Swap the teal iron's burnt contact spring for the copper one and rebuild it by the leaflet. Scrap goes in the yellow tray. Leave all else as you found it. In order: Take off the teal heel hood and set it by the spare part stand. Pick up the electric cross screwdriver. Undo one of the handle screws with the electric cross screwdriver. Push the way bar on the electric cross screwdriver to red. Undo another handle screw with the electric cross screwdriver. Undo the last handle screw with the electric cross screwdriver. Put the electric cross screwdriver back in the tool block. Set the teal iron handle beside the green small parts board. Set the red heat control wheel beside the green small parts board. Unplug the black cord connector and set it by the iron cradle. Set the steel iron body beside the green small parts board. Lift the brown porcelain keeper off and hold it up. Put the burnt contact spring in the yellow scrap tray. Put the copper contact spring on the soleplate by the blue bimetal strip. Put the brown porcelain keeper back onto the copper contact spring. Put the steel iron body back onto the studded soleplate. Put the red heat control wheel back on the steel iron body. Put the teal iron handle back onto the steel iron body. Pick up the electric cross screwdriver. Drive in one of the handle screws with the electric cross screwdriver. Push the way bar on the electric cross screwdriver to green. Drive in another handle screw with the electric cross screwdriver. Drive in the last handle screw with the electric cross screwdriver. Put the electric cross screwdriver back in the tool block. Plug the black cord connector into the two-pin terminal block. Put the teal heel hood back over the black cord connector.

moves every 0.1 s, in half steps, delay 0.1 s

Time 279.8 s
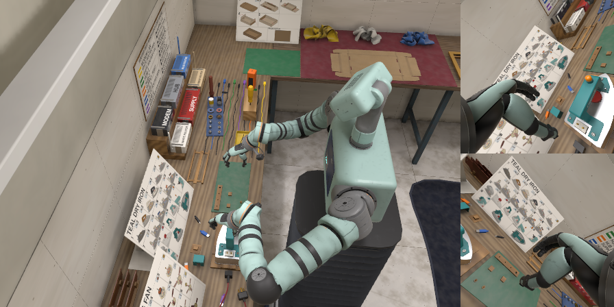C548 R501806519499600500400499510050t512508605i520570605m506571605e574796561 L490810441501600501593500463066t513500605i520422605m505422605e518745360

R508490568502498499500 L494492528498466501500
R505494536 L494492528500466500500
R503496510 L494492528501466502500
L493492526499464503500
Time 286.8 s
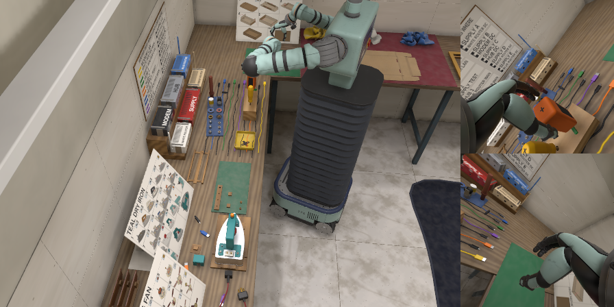C548 R561805745500600500409500541050t512508605i520570605m506571605e646793756 L523818683500600500595500469066t513500605i520422605m505422605e520756607

L502540499
L502530499
L501520497
L503510496
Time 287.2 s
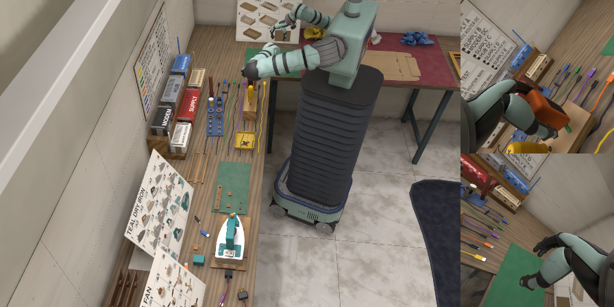C548 R561805745500600500409500541050t512508605i520570605m506571605e646793756 L523825683500600500595500469066t513500605i520422605m505422605e522761607

hold
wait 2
Lt500496500i500507500m500505500
hold
Lt500496500i500506500m500505500
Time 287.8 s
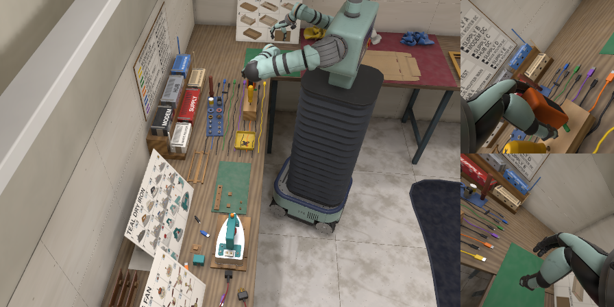C548 R561805745500600500409500541050t512508605i520570605m506571605e646793756 L523826683500600500595500469061t513498605i520425605m505424605e522761607

Lt499496500i500506500m500505500
Lt499496500i500506500m500505500
Lt500496500i500506500m500505500
Lt500496500i500505500m500505500
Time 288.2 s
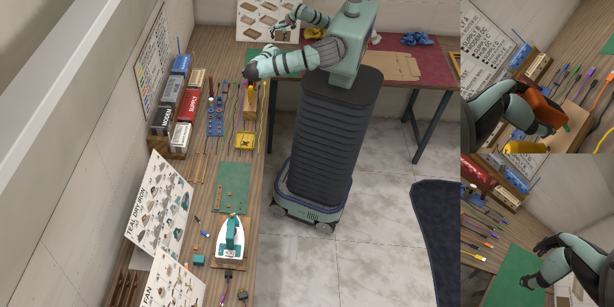C548 R561805745500600500409500541050t512508605i520570605m506571605e646793756 L523826683500600500595500470050t513494605i520433605m505430605e522761607

Lt500496500i500499500m500505500
Lt500496500i500499500m500505500
Lt500496500i500498500m500505500
Lt500496500m500499500
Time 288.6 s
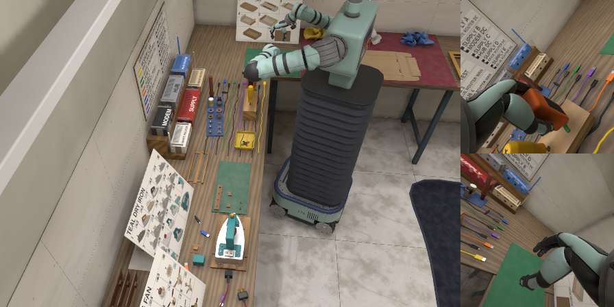C548 R561805745500600500409500541050t512508605i520570605m506571605e646793756 L523826683500600500595500470043t513490605i520434605m505435605e522761607

Lt500499500m500499500
Lt501491499i500505500m500505499
Lt501482497i499510499m500511497
Lt502475494i499513498m500514496
Li499511498m499514496
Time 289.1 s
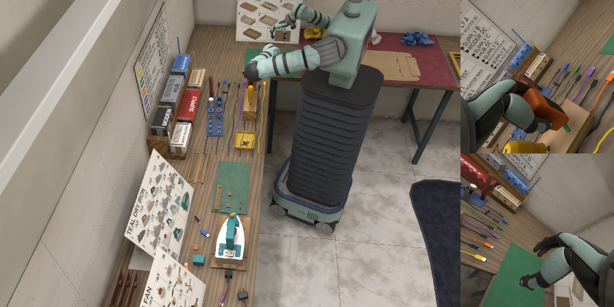C548 R561805745500600500409500541050t512508605i520570605m506571605e646793756 L523826683500600500595500469037t513486605i520436605m506436605e522761607

L502492499t502474493i499512498m499515496
L502486499
L502472499
L502456499t501474493m500515495
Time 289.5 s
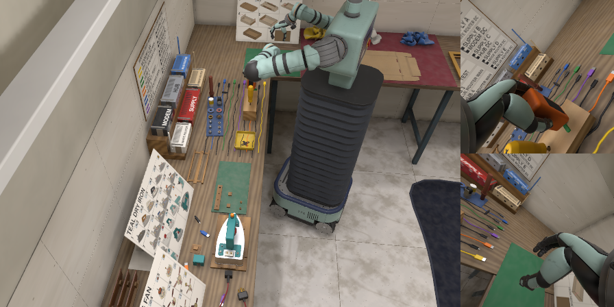C548 R561805745500600500409500541050t512508605i520570605m506571605e646793756 L523824683500600500595500470037t513486605i519437605m505437605e522760607

L501436497e487460500
L501420497e484448499
L491416500e487450496
L474422502e488450490
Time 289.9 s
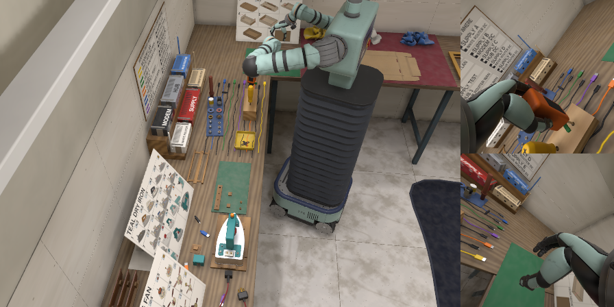C548 R561805745500600500409500541050t512508605i520570605m506571605e646793756 L522810683500600500595500469037t513486605i520437605m506437605e519750607

L461442502
L454468502
L462486501
L482494500
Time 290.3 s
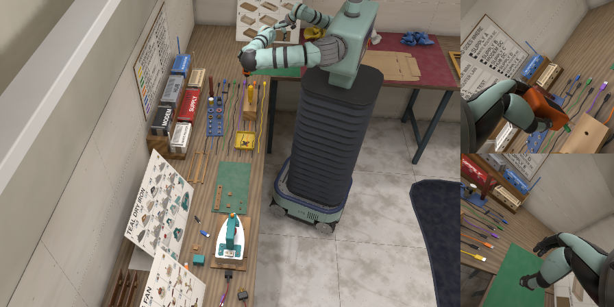C548 R561805745500600500409500541050t512508605i520570605m506571605e646793756 L515801684500600500595500469037t513486605i520437605m506437605e518745605

hold
hold
hold
hold
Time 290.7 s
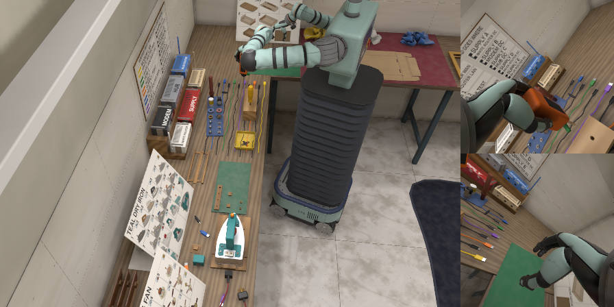C548 R561805745500600500409500541050t512508605i520570605m506571605e646793756 L512801684500600500595500470037t513486605i520437605m506437605e518745605

hold
B500503501
B499508502
B498514503
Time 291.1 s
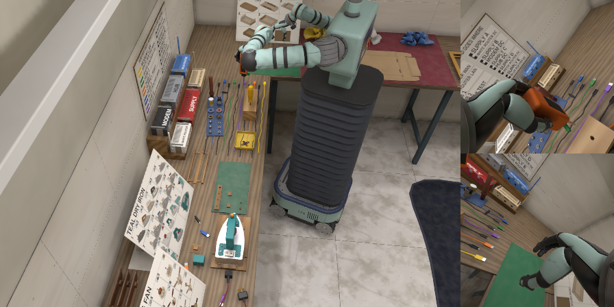C548 R560805745500600500409500541050t512508605i520570605m506571605e645793755 L512801684500600500595500470037t513486605i520437605m506437605e517745603

B497520505
B497526507
B496531508
B495537509
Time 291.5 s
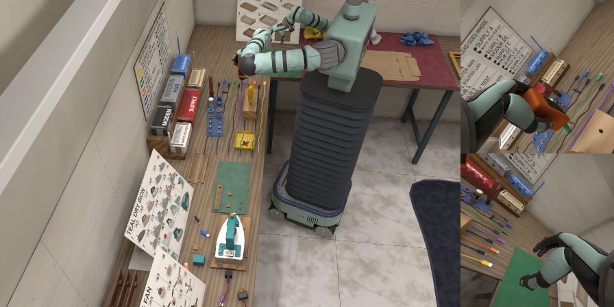C548 R557805736500600500408500540050t512508605i520570605m506571605e641793748 L509801674500600500596500471037t513486605i520437605m506437605e516745594

B494542511
B494546512
B493550513
B492554514
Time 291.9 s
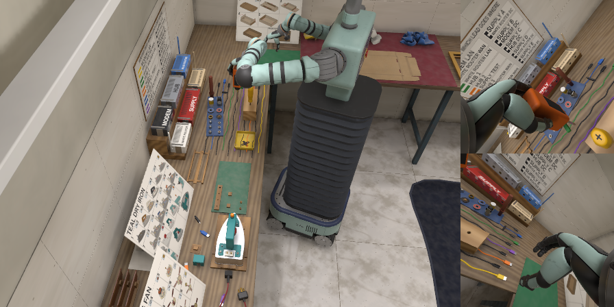C548 R548805716500600500407500537050t512508605i520570605m506571605e632793731 L502801653500600500597500474037t513486605i520437605m506437605e512745573

B492558515
B492562516
B491564517
B490566517
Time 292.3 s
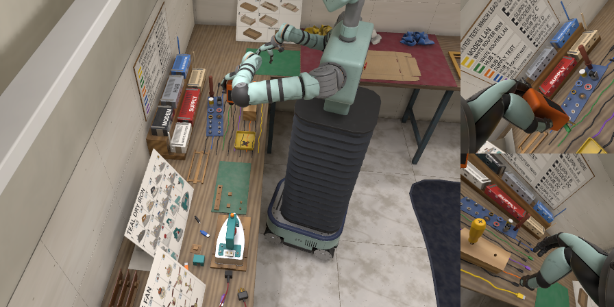C548 R536805683500600500405500532050t512508605i520570605m506571605e618793699 L494801618500600500598500479037t513486605i520437605m506437605e507745535

B490569518
B490570518
B490571518
B490571518
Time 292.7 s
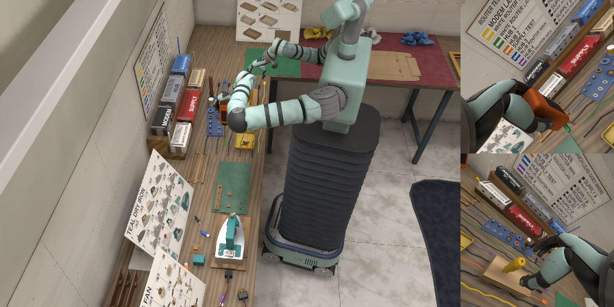C548 R525805648500600500404500527050t512508605i520570605m506571605e606793669 L486801581500600500599500485037t513486605i520437605m506437605e504745498

B490571518
B490571518
B490569518
B490568518
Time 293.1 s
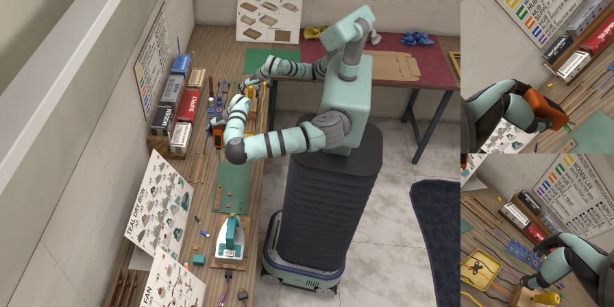C548 R517805616500600500402500522050t512508605i520570605m506571605e598793645 L481801547500600500599500490037t513486605i520437605m506437605e503745470

B491566517
B491563516
B491560516
B492557515
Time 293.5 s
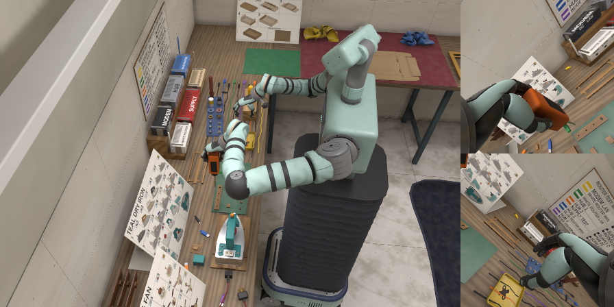C548 R509805578500600501401500516050t512508605i520570605m506571605e588793608 L478801507500600500600500496037t513486605i520437605m506437605e505745428

B493554514
B493550513
B494545512
B495540510
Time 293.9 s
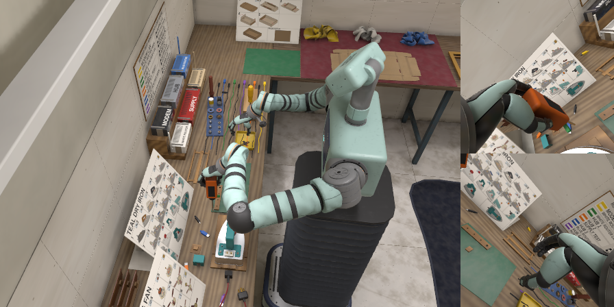C548 R506805553500600501401500512050t512508605i520570605m506571605e584793590 L477801481500600500600500499037t513486605i520437605m506437605e507745407

B495535509
B496529508
Lt500474493i500512498 B497524506
B498519504
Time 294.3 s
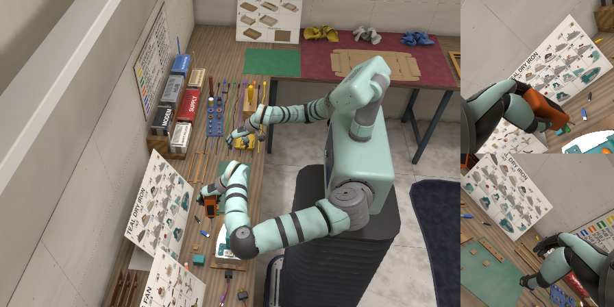C548 R503805533500600501400500509050t512508605i520570605m506571605e580793571 L477801460500600500600500503037t513486605i520437605m506437605e509745386

B498513503
B499507502
hold
hold
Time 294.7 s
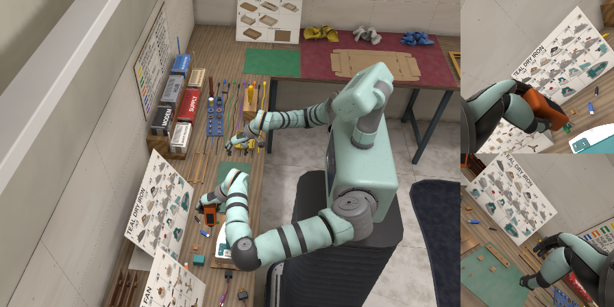C548 R503805527500600501400500508050t512508605i520570605m506571605e579793567 L477801454500600500600500503036t512486605i521437605m506437605e510745381

hold
hold
Lt503474493
hold
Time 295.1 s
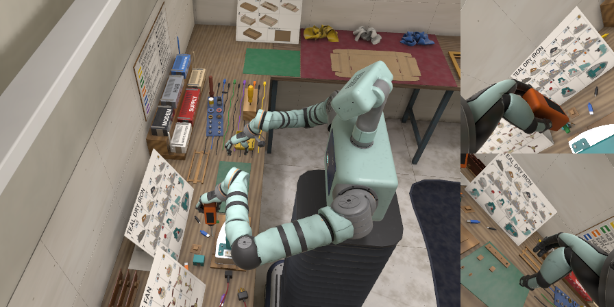C548 R503805528500600500400500508050t512508605i520570605m506571605e579793567 L477801455500600500600500503036t512486605i521437605m506437605e510745381

hold
hold
hold
R501500477492506506500t500502500i500498500m500498500 L497494490500490500500
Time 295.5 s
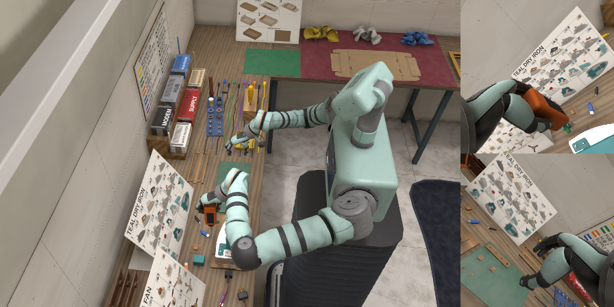C548 R503805528500600500400500508050t512508605i520570605m506571605e579793567 L477801454500600500600500503036t512486605i521437605m506437605e510745381

R500502453487512514500t500504500i500495500m500495500 L491494478503480501500
R500504435482516518500t500504500 L486492469503476501500
R501506423479518520500t500504500i500495500m500495500 L484492465502472499500
R502508420477518521500t500504500i500495500m500495500 L483492464503468501500
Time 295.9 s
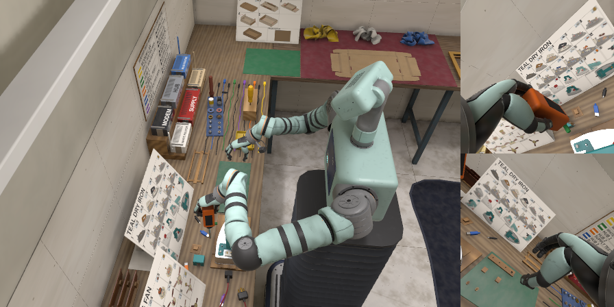C548 R502806517489599490402491518042t513511605i520566605m506566605e581800558 L475800450500600501598500518036t512486605i521437605m506437605e510744380

R500508421477518521500t500504500i500494500m500495500 L483492466501470502500
R500508421477518521500t500504500i500494500m500495500 L486492473500474500500
R501510423477520521500t500505500i500494500m500495500e517524446 L492494480500480500500
R501510423477520521500t500505500i500494500m500495500 L496494488500488500500t504474493i498512497
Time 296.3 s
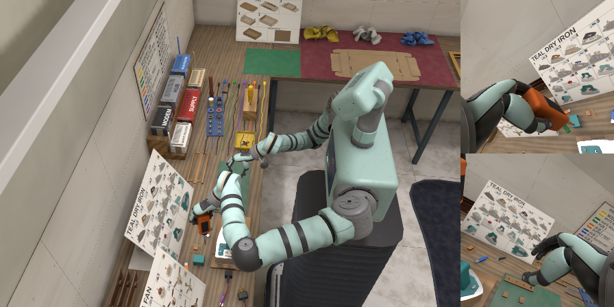C548 R501809499472593476408481535031t513516605i520559606m506560605e585807544 L471800443499600503592500539036t512486605i521437605m506437605e510743379

R501508423476518524500t500505500i500494500m500495500
R501508423476518524500t500505500i500494500m500495500
R500508421477518521500t500506500i500494500m500495500e511512443
R500510421477518521500t500506500i500494500m500495500e506508443
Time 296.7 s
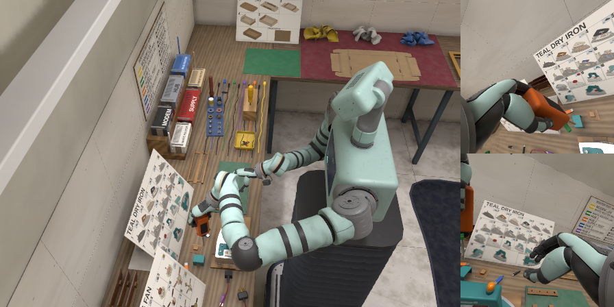C548 R500811483455583466417475550020t513521605i520553606m506555605e589810534 L470800442499600503591499542036t514486605i520437605m506437605e510742379

R499510424477520521500t500506500i500494500m500495500e507506440
R501510423477520521500t500506500i499493500m500494500e505504436
R498512422477518521500t500506500m500494500 Lt500474493
R480518422481514519500t500506500m500494500e474494441
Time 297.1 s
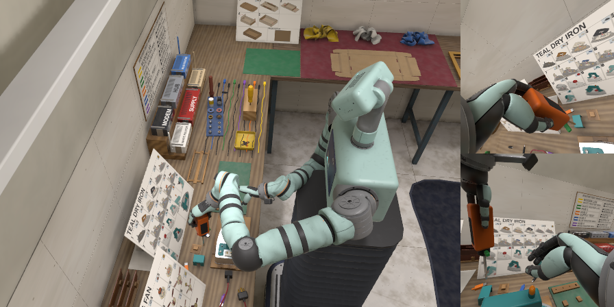C548 R498813463436566461432473568004t513529605i520545606m506547606e590812516 L470800442499600503591499542036t515486605i520437605m506437605e510742379

R461526430485512515500t500506499i500498499e436486459
R453528452491508509500t500503499i500498499m499499499e420482481
R453524475t500507497i499496498m499496498e427480495 L501496502
R471514492t501508497e456488502
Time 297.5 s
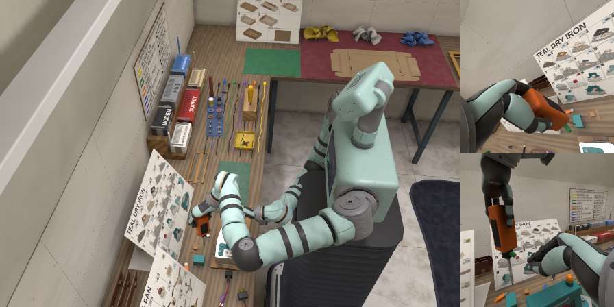C548 R491818450427556461440474575000t513533605i520541605m506543605e579809510 L470800442499600503591499542036t514486605i520437605m506437605e510742379

Rt501505499i501500500m500498500
Ri500501500m500499500
hold
hold
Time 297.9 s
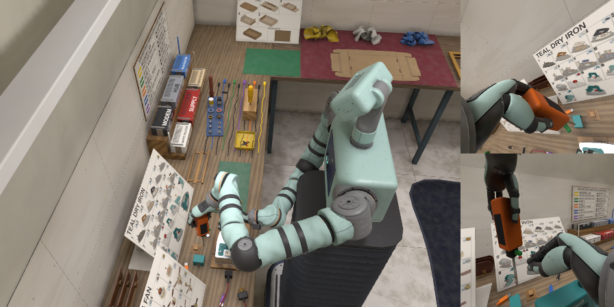C548 R487821449427556460440474575000t512534605i519539605m505542605e574808510 L470800442499600503591499542036t513486605i520437605m506437605e510742379

hold
hold
hold
Ri501500500 L502494504
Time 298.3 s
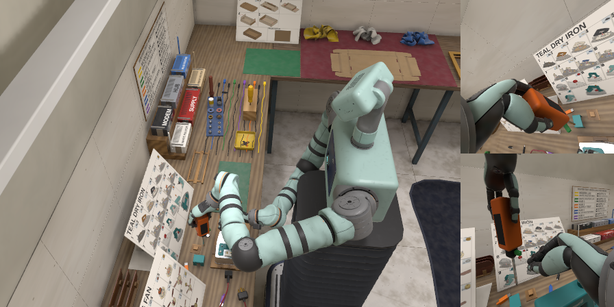C548 R487821449427556460440474575000t512534605i519540605m505542605e574808510 L470800442499600503591499542036t513486605i520437605m506437605e510743379

R502496504 L503494505
Ri501501500
R504496503
hold
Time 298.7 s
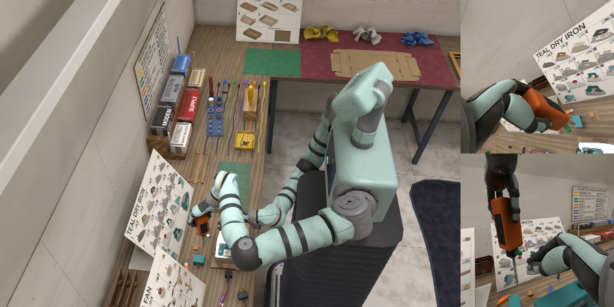C548 R487820449427556461440474575000t512534605i520540605m505542605e574808510 L470800442499600503591499542036t513486605i520437605m506437605e510743380

hold
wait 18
Lt500474493i499511498
hold
Ri499500500
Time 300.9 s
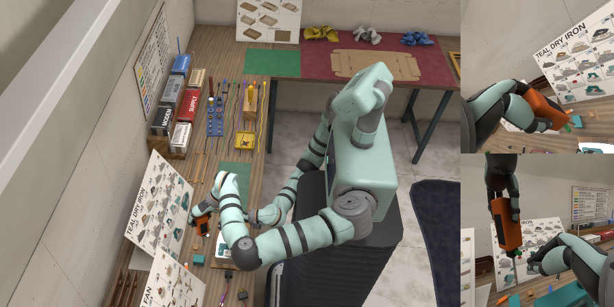C548 R487820449427556461440474575000t512534605i520540605m505542605e574808510 L470800442499600503591499542036t513486605i520437605m506437605e510743380

hold
hold
hold
hold
hold
hold
Ri501500499
hold
hold
hold
Ri500501500
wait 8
R500498500t500504498
R492498497
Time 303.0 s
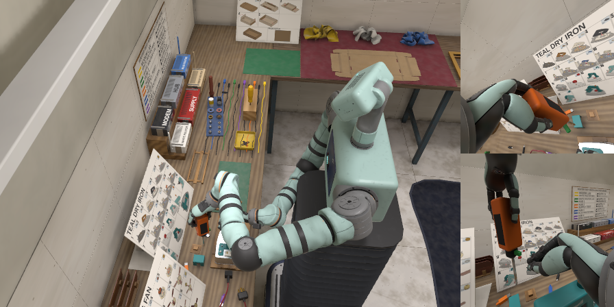C548 R487821449427556461440474575000t512534605i520540605m505542605e574808510 L470800442499600503591499542036t513486605i520437605m506437605e510743380

R486496494e475490499
R482496491t501504499e469486500
R483498493497500499500e471488497
R488498495e477490499
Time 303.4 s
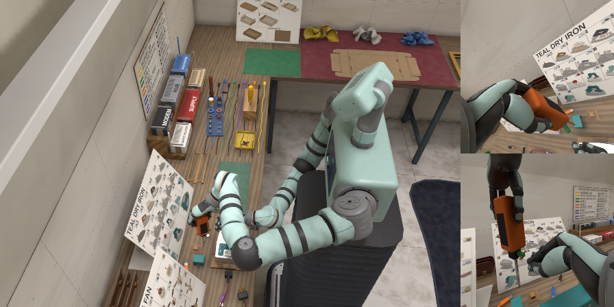C548 R484821447427556461440474575000t512534604i520540605m505542605e569806510 L470800442499600503591499542036t513486605i520437605m506437605e510742380

R492496497e480492501
R495496498e483492502
R495496498e483492502
R495496498e483492502
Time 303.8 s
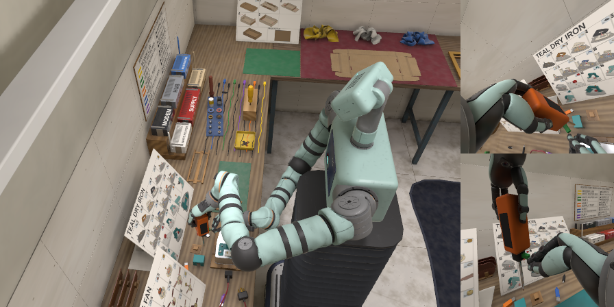C548 R481821446427555460440475576000t512534604i520540605m505542605e564804510 L470800442499600503591499542036t513486605i520437605m506437605e510742380

R495496498e483492502
R495496498e483490502 Lt502474493m499515495
R495496498e483490502
R495496498e483490502
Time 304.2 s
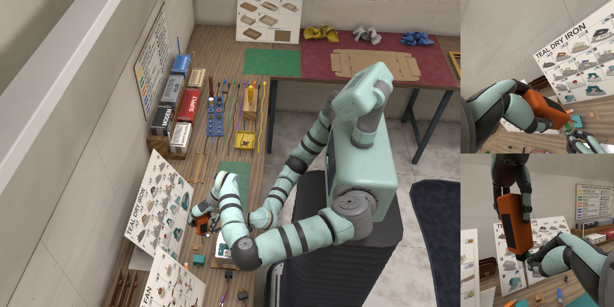C548 R479821445427555460440475576000t512534604i520539605m505542605e561802510 L470800442499600503591499542036t513486605i520437605m505437605e510742380

R497496499e483492502
R509498504e490496512
R523498510e497500520
R529496512e504506521
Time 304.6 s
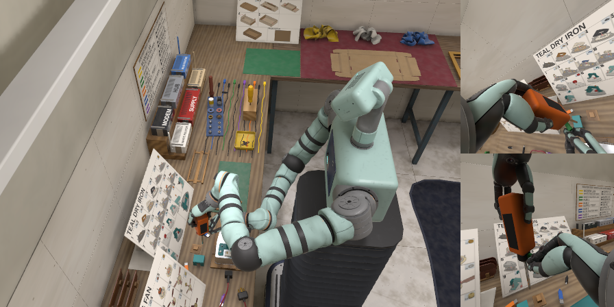C548 R479821445427555460440475576000t512534604i520539605m505542605e559801511 L470800442499600503591499542036t513486605i520437605m505437605e510743380

R529498512e515510517
R530498514e526516511
R529498512e533516508
R517498507e522510502
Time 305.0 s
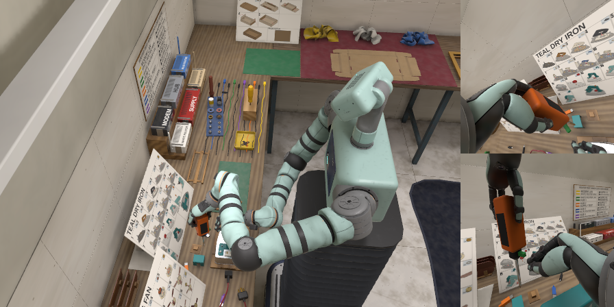C548 R485821448427556460439475576000t512534604i520540605m505542605e562803515 L470800442499600503591499542037t513486605i520437605m505437605e510742380

hold
hold
hold
hold
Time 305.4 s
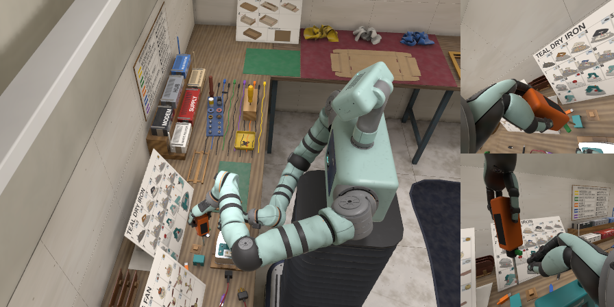C548 R487821449427556460439475576000t512534604i520540605m505542605e565805515 L470800442499600503591499542037t513486605i520437605m505437605e510742380

Ri499500500
hold
Ri500499500
hold
R495498498
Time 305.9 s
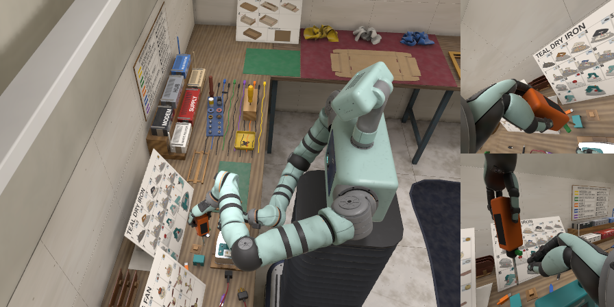C548 R487821449427555460439475576000t512534604i520541605m505542605e565805515 L470800442499600503591499542037t513486605i520437605m505437605e510742380

R486496494t501504499
R483496493
R483498493
R488496495
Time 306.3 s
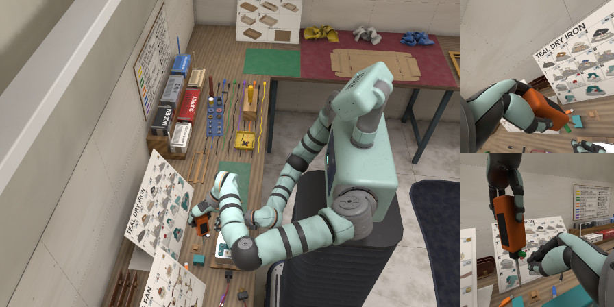C548 R483821447427556460440475576000t512534604i520541605m505542605e563804513 L470800442499600503591499542037t513486605i520437605m505437605e510742380

R492494497e482490500
R495496498e477488503
R495496498e481490503
R495498498e483490502
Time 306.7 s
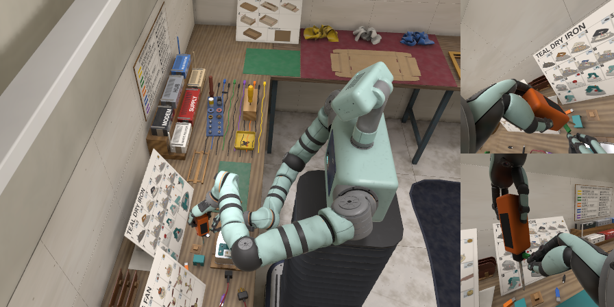C548 R480821446427555460440475576000t512535604i520541605m505542605e558801512 L470800442499600503591499542037t513486605i520437605m505437605e510743380

R495496498e483490502
R495496498e484490499
R495496498e484490499
R495496498
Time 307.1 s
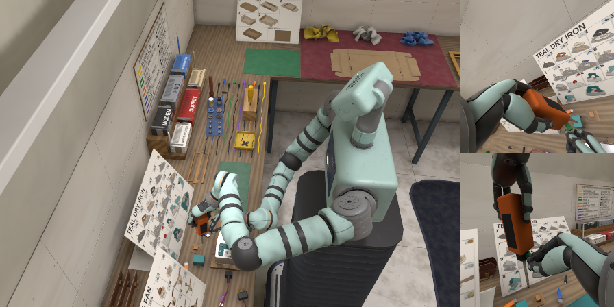C548 R479821445427555460440475576000t512534604i520541605m505542605e555799512 L470800442499600503591500542037t513486605i520437605m505437605e510743380

R495496498 Lt500474493i499512497
R495496498
R496496500e487490500
R505498502e496496505
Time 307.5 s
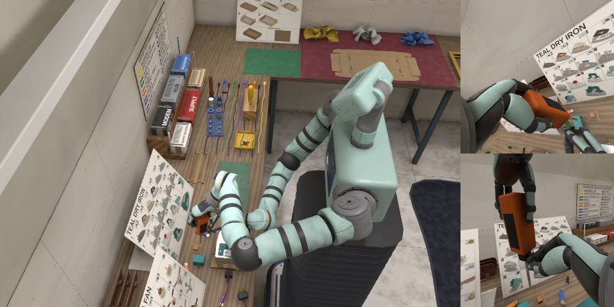C548 R477821445427555460440475576000t512534604i520540605m505542605e553798512 L470800442499600503591500542037t513486605i520437605m505437605e510742380

R517496507e513508507
R523496510e521514510
R524498512e523516510
R524498512e523516510
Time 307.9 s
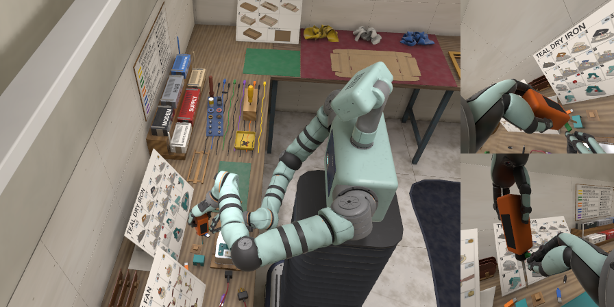C548 R480820446427556460439475576000t512534604i520541605m505542605e556800513 L470800442499600503591499542036t513486605i520437605m505437605e510742380

R526498511e523514510
R525498509e524514508 L503494501
R523498510e524512508
R515498508e516508505
